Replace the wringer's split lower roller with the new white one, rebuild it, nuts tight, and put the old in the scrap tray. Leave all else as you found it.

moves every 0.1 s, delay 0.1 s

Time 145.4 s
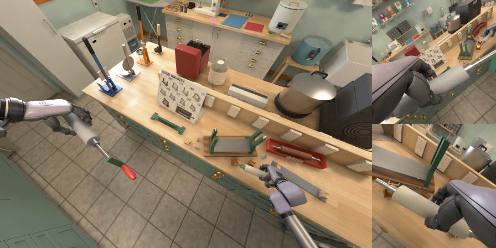C560 R615700280487599505538500593038t516519624i523572626m505573626r487573622l467571609e610627176 L405597305511599491435500424038t515481625i523428626m505427626r487427621l467429609e362585223 E500560

Li500512497r498502500l498501500
Li500512497r498502500l498501500
Li500512497m500508497r498503500l498501500
R498495503500499500500 Li500512497r498503499l498501500
R494488509500498500500 Li500512497r498503499l498501500
R488479516500497500500 Lt502475494i500513498r498503499l498502500
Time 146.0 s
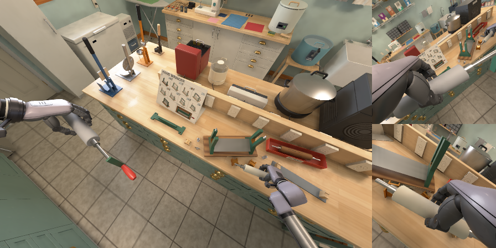C560 R614699280487599505537500593038t516519624i523572626m505573626r487573622l467571609e611627177 L405597305511599491435500424038t515481625i523428626m505428626r487427622l467429609e362585223 E500560

R483471523500495500500 Li500513498r498502500l498502500
R479466527500494500500 Lt502474493i500513497r498502500l498502500
R478463530500493500500 Lt502475494i500513497r498502500l497501500
R477462530500493500500 Lt502476494i500512497r498502500l497501500
R476461530500492500500 Li501512497r498502500l497501500
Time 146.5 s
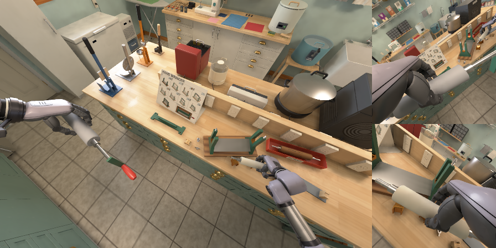C560 R603681295487599504526500596038t516519624i523572626m505573626r487573622l467571609e609632187 L405597305511599491435500424038t515481625i523428626m505427626r487427622l467429609e362585223 E500560

R476462530500493500500 Lt501477495i501512498r498503500l497501500
R476461531500493500500 Li501512498m500507498r498503499l497501500
R476462532500493500500 Li501512498r498503499l497501500
R476462534500492500500 Li501512497r498503499l497501500
R477466538500492500500 Lt502478495i501511497r498502500l497501500
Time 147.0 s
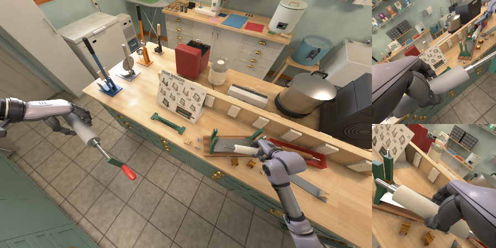C560 R590662311486599502513500599038t516519624i523572626m505573626r487573622l467571609e598642209 L405597305511599491435500424038t515481625i523428626m505427626r487427621l467429609e362585223 E500560

R479473541500493500500 Lt502479495i501511497r498502500l498501500
R480481542500493500500 Li501510498r498502500l498501500
R482490540500494500500t501524494m500492497r500498500l499499500 Lt502478495i501511498r498502500l498501500
R488503530500496500500l499499500 Lt502477495i500511498r498502500l497501500
R494516515501498500500l499499500 Li500512498r498503499l497501500
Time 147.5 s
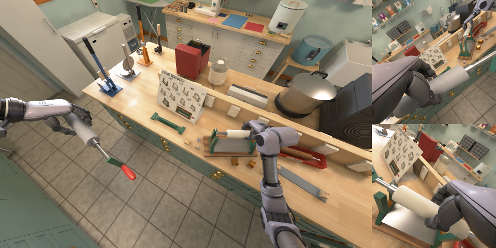C560 R581655329486599500502501600038t515519624i523572626m505573626r487573622l467571609e580644235 L405597305511599491435500424038t515481625i523428626m505427626r487427622l467429609e362585223 E500560

R499524504r500497499l499499500 Li500512498r498503499l497501500
R501527500l499499500 Lt502478495i500512498r498503499l497501500
R501526501t501525494l499499500 Lt502479495i501511497r498502500l497501500
R500526500l499499500 Lt502480495i501511497r498502500l498501500
R500526500r500498500l499499500 Li501510498r498502500l498501500
